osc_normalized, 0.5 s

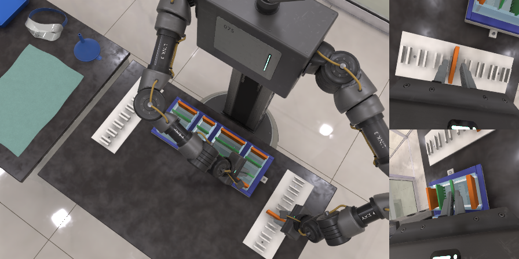R 343 196 59, -38 48 -79, 91 3 -41, 5. L 410 392 47, 0 -43 -90, -100 0 0, 30. Base. Camera 712 204 1454, -27 -18 -95, -57 82 1

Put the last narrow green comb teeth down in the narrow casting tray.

[-0.018, 0.017, -0.017, -0.071, -0.390, -0.007, 1.00, -0.004, 0.000, -0.068, 0.000, 0.000, 0.000, 0.46, 0.000, 0.000, 0.000]
